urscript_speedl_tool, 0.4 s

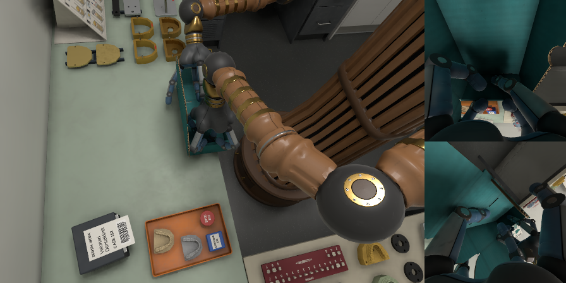R 49 743 498, 18 58 -79, 13 -81 -57, 30, tips 0 -29 180, 105 0 179, 0 20 179, -116 4 176. L 81 745 317, 2 95 -31, 60 24 76, 15, tips 0 1 178, 35 0 132, 0 -34 132, -34 0 132. Base. Camera 1624, 11 91 40, 99 -12 0

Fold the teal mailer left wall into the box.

speedl(in_tool([0.000, 0.004, -0.005, 0.00, 0.00, 0.00]), a=5) # right
rq_move(201) # right
set_thumb([0.000, -0.005, -0.016]) # right
set_index([0.010, 0.000, 0.001]) # right
set_middle([0.000, 0.000, 0.000]) # right
set_ring([0.000, 0.000, 0.000]) # right
speedl(in_tool([-0.008, -0.015, -0.059, -0.36, 0.35, -0.02]), a=5) # left
rq_move(237) # left
set_thumb([0.000, -0.002, 0.001]) # left
set_index([0.000, 0.003, 0.000]) # left
set_middle([0.000, 0.000, 0.000]) # left
set_ring([-0.002, 0.000, 0.005]) # left
set_base([0.000, 0.000, 0.000])
